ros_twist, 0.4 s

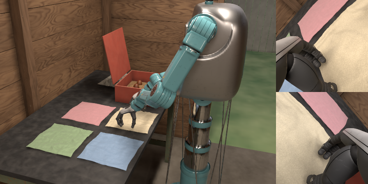R 386 -112 826, 0 0 -100, 100 7 0, 50, tips 15 14 124, 21 79 125, 4 79 125. L 391 93 826, 0 0 -100, -99 10 0, 50, tips 15 -14 124, 21 -79 125, 4 -79 125. Base. Camera -47 1406 1618, 25 -88 -39, -96 -28 1

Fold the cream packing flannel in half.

right_twist: {linear: {x: -0.002, y: -0.001, z: -0.005}, angular: {x: 0.00, y: 0.00, z: 0.00}}
right_gripper: {position: 0.050}
right_thumb: {thumb_x: 0.000, thumb_y: 0.000, thumb_z: 0.000}
right_index: {index_x: 0.000, index_y: 0.000, index_z: 0.000}
right_middle: {middle_x: 0.000, middle_y: 0.000, middle_z: 0.000}
left_twist: {linear: {x: 0.000, y: -0.001, z: -0.004}, angular: {x: 0.00, y: 0.00, z: 0.00}}
left_gripper: {position: 0.050}
left_thumb: {thumb_x: 0.000, thumb_y: 0.000, thumb_z: 0.000}
left_index: {index_x: 0.000, index_y: 0.000, index_z: 0.000}
left_middle: {middle_x: 0.000, middle_y: 0.000, middle_z: 0.000}
cmd_vel: {linear: {x: 0.000, y: 0.000}, angular: {z: 0.000}}
